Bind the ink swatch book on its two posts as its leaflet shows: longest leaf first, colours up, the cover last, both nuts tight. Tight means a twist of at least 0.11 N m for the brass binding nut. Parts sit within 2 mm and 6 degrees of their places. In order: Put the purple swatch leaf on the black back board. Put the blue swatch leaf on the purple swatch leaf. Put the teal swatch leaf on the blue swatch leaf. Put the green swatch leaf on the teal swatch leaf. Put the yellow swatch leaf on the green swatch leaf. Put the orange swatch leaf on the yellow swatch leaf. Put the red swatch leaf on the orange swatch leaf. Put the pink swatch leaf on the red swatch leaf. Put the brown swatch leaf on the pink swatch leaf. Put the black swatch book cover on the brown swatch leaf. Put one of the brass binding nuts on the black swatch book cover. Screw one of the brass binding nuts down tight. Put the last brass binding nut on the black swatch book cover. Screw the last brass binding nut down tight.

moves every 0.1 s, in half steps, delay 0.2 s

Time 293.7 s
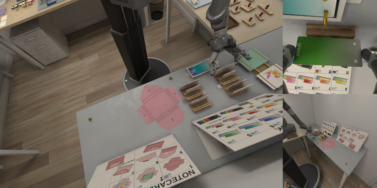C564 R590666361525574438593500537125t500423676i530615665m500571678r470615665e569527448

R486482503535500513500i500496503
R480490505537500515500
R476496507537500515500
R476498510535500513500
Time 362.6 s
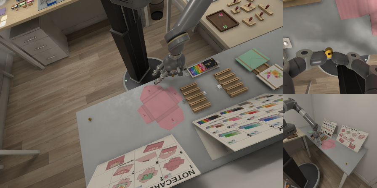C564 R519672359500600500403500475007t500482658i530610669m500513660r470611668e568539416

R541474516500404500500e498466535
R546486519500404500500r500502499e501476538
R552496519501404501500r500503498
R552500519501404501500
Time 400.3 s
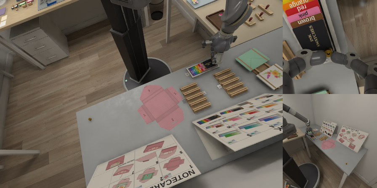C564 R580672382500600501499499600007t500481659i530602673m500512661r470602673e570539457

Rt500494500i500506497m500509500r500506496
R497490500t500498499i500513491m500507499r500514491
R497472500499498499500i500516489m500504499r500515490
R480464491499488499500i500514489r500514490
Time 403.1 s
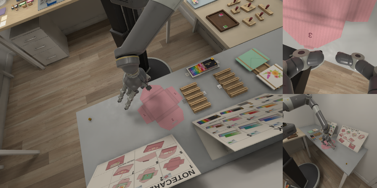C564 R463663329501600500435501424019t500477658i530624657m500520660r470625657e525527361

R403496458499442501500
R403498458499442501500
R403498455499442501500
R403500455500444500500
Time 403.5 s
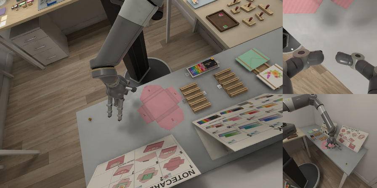C564 R444663321501600501470501405019t500477658i530624657m500520660r470625657e510528354

R406504458500446500500e414520478
R413508462497448500500e418524482
R419512462497450500500
R420512463499452501500
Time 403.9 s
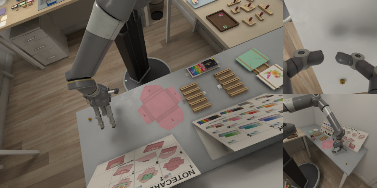C564 R423663311501600501514501401019t500477658i530624657m500520660r470625657e489531347

R421512465499452501500
R421510465497454500500
R421510465497454500500
R431510469499460501500
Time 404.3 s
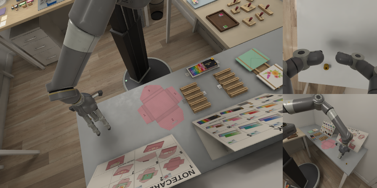C564 R405666303500600501550501413019t500477658i530624657m500520660r470625657e471537345

R451508478499470501500
R470504487497482500500e475522502
Re492510500
R499500499
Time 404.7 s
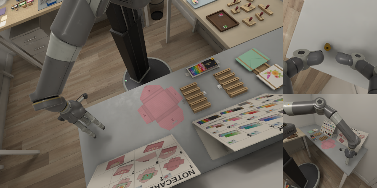C564 R390668296500600501574501432019t500477658i530624657m500520660r470625657e456544346

hold
hold
R499516501
R500532503
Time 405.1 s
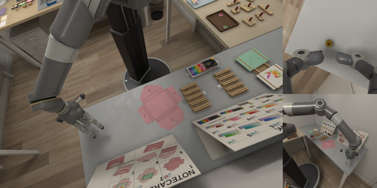C564 R389668295500600500575500434019t500477658i530624657m500520660r470625657e455546346

R500542503501498501500
R501542501
R500534503499500501500
R499524501
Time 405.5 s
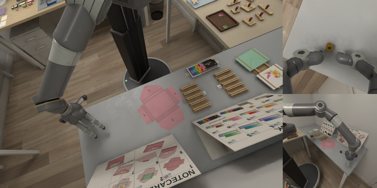C564 R389674296500600501576500435019t500477658i530624657m500520660r470625657e454550346

hold
hold
R503500500
hold
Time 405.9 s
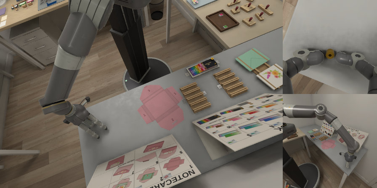C564 R389679296499600500576501435019t500477658i530624657m500520660r470625657e453554346

R500500500
hold
Rt500505500m500495500
hold
Rt500505500m500495500
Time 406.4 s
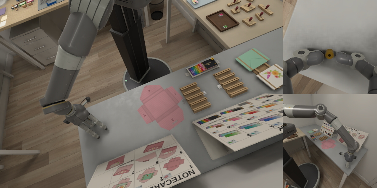C564 R389679296499600500576500435019t500478658i530624657m500520660r470625657e453554346

Rt500504500m500495500
Rt500503500m500495500
Rt500499499m500499499
Rt500501498i500497503m500496497r500497503
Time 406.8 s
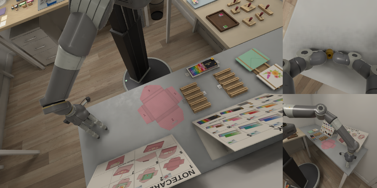C564 R389679296499600500576500435009t500483659i530624657m500514661r470625657e453553346

Ri500494505r500493506
R504494501t500503499i500493506r500493506
R510482504499498499500i500492506r500492506
R527470510499490499500i500492506m500497499r500492506
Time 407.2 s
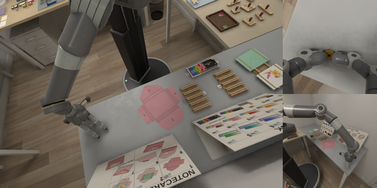C564 R389679296499600500576501435008t500482658i530619661m500513659r470619661e453553346

R551464521501480499500i500492506r500492506
R572462528503474500500i500492505r500492505e557430498
R582462532500470500500i500494504m500496499e565428501
R584462535500468500500e561426508
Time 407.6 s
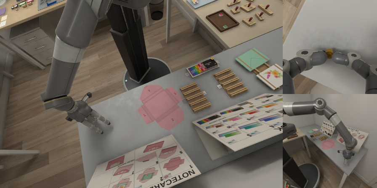C564 R397673299500600500582500443007t500483658i530611667m500513660r470611667e457544346

R586462537503468500500i500497501r500498501
R590470535503468500500
R594482537501466499500
R600492540501466499500
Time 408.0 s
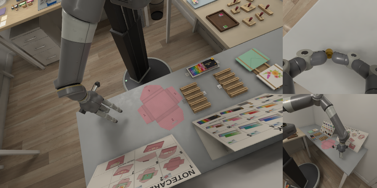C564 R416665307500600499594500465007t500483658i530605671m500513660r470606670e471527347

R600496540503466500500e549458519
R600500540503466500500
R598502541501466499500e518456521
R597500542501466499500e501452524
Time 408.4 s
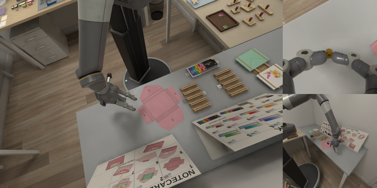C564 R437663315500600500600500491007t500483658i530605670m500513660r470606670e481515352

R597498540500466500500e500458523
R600500540500466500500e511468520
R600500540501466499500
R598500541501466499500
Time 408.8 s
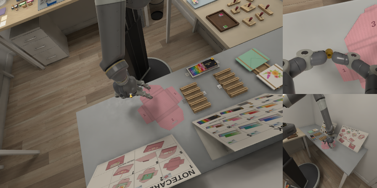C564 R459663324500600499599501517007t500483658i530605670m500513660r470606670e483505357

R598500541501468499500e535484516
R600502540501468499500e541488516
R600500540501466499500e551490518
R600500540500466500500e558492522
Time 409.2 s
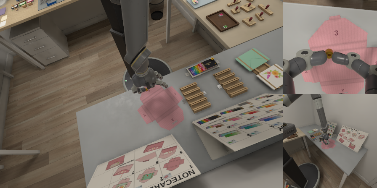C564 R481663333500600500591500542007t500483658i530605670m500513660r470606670e490501361

R598500541500466500500
R598500541501466499500
R598500541501466499500
R600500540500466500500
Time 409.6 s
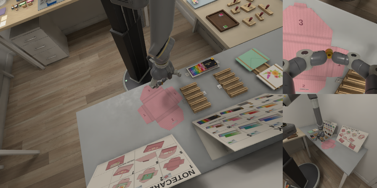C564 R506664343500600500575500567007t500483658i530605670m500513660r470606670e506499367

R600500540500466500500
R600500540500466500500
R597500540500466500500
R597500540500466500500e573506552
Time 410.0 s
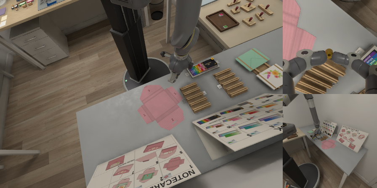C564 R525664351500600500557500582007t500483658i530605670m500513660r470606670e518499373

R598502541500466500500
R601502541499466499500
R598500538499466499500
R597498540500466500500
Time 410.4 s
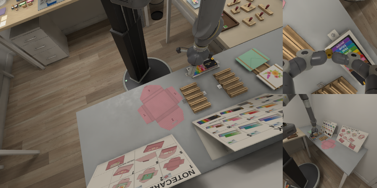C564 R547664360499600500534500594007t500483658i530605670m500513660r470606670e534500385

R598500541500466500500
R597502540501468499500
R590500535501468499500e538518547
R572504528499472499500e533520540
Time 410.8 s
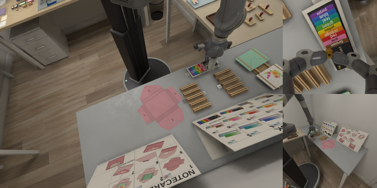C564 R569664369500600500508500600007t500483658i530605670m500513660r470606670e545503396

R544516519499480499500
R518518507500488500500
hold
R500500500
